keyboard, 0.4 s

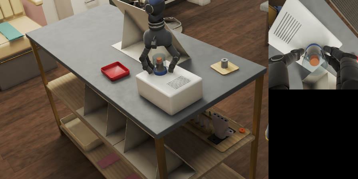R 9 723 1216, -1 100 0, -96 -1 29, 59, tips 0 -40 175, 15 41 177, -15 41 177. Base. Camera 844, -8 55 83, 99 14 0

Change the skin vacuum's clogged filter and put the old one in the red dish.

> a1 r1 z15 thumb 0 -5 1 index 0 3 1 middle 0 3 2
